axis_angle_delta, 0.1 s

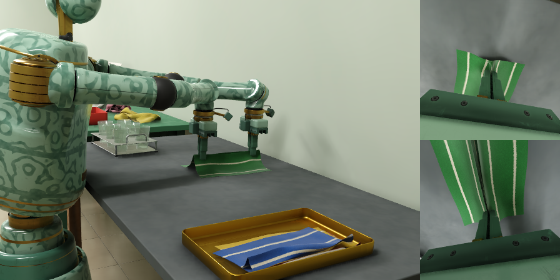R 514 157 52, -1 0 -100, 40 -92 -1, 3. L 692 227 51, 0 1 -100, 41 -91 -1, 2. Base. Camera 443 -1304 400, 6 98 -20, 100 -6 3

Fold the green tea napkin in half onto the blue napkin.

right position: -0.5 -0.3 3.0; rotation: -0.29 0.30 0.91 1.4; gripper: 0.4
left position: -0.5 0.0 3.1; rotation: -0.05 0.04 1.00 1.2; gripper: 0.4
